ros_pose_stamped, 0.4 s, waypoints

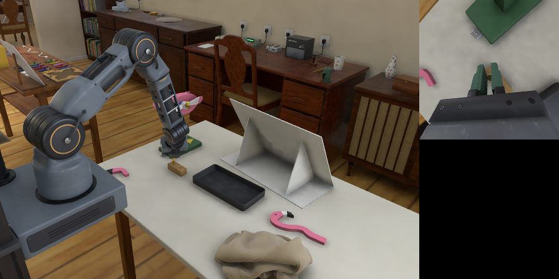R 523 111 852, 30 50 -82, 85 -52 0, 12. Base. Camera -228 -827 1556, 63 62 -47, 70 -71 1
pose: {position: {x: 0.5231, y: 0.1112, z: 0.8520}, orientation: {x: -0.831, y: -0.466, z: -0.264, w: 0.151}}
gripper: {position: 0.0117}
base: {forward: 0.0000, left: 0.0000, turn_left: 0.000}

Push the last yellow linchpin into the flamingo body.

pose: {position: {x: 0.5716, y: 0.1136, z: 1.0028}, orientation: {x: -0.763, y: -0.534, z: -0.312, w: 0.186}}
gripper: {position: 0.0000}
